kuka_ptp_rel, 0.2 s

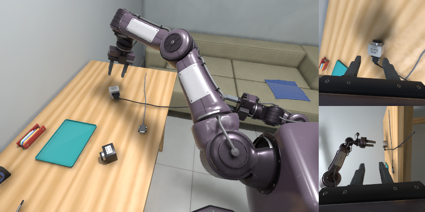R joints 32 22 -52 109 -26 2 134, 438 183 125, 18 98 4, 0 4 -100, 34. L joints 116 25 117 40 63 61 -141, 500 668 135, -18 31 -93, 43 -83 -36, 52. Torso joints 575. Camera -156 339 616, 71 12 -70, 20 -98 4

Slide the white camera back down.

L: PTP_REL {A1 0.70, A2 -0.60, A3 -0.74, A4 0.78, A5 0.73, A6 -0.11, A7 0.24}
L: GRIP(52.4)
